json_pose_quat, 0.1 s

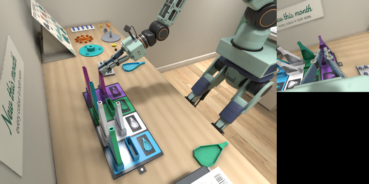R 734 -131 154, 91 0 -42, 0 -100 0, 10. Base. Camera 867 423 543, -35 -64 -68, -89 45 3
{"arm": {"position": [0.734, -0.131, 0.154], "rotation": [0.002, -0.842, 0.000, -0.540], "gripper": 0.010}, "base": [0.000, 0.000, 0.000]}

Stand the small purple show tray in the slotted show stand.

{"arm": {"rotation": [0.003, -0.842, 0.001, -0.540], "gripper": 0.028}}
